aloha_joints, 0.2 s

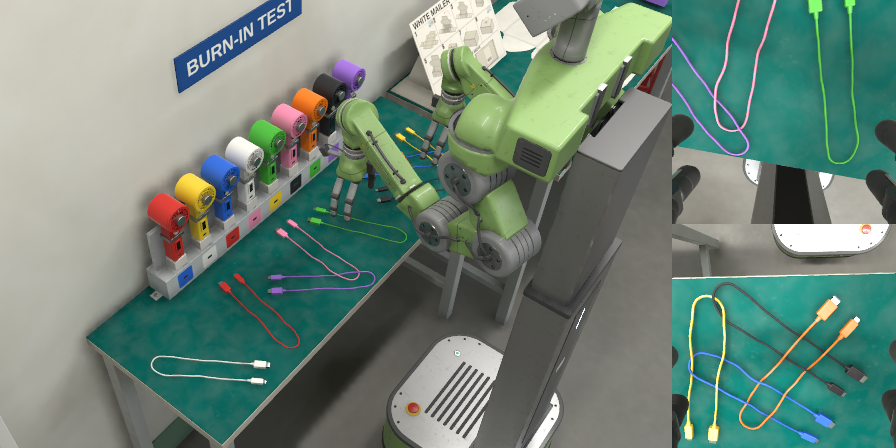R joints -3 -62 95 85 106 164 19, 341 -185 187, 0 0 -100, 0 100 0, 126, tips 18 -74 147, 18 74 147, -18 74 147, -18 -74 147. L joints -11 -39 93 65 105 165 -143, 409 130 186, -1 0 -100, 18 -98 0, 113, tips 18 64 147, 18 -64 147, -18 -64 147, -18 64 147. Torso joints 741. Base. Camera -351 1248 1531, 40 -55 -73, -79 -61 3
[-0.201, -0.687, 1.621, 1.126, 1.832, 2.879, -2.503, 0.89, 0.018, 0.064, 0.147, 0.018, -0.064, 0.147, -0.018, -0.064, 0.147, -0.018, 0.064, 0.147, -0.051, -1.078, 1.660, 1.479, 1.847, 2.860, 0.326, 1.00, 0.018, -0.074, 0.147, 0.018, 0.074, 0.147, -0.018, 0.074, 0.147, -0.018, -0.074, 0.147, 0.741, 0.000, 0.000, 0.000]

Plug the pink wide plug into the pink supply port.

[-0.148, -0.596, 1.572, 1.095, 1.820, 2.887, -2.241, 0.77, 0.018, 0.057, 0.147, 0.018, -0.054, 0.147, -0.018, -0.054, 0.147, -0.018, 0.054, 0.147, -0.051, -1.081, 1.661, 1.481, 1.846, 2.861, 0.326, 1.00, 0.018, -0.074, 0.147, 0.018, 0.074, 0.147, -0.018, 0.074, 0.147, -0.018, -0.074, 0.147, 0.741, 0.000, 0.000, 0.000]
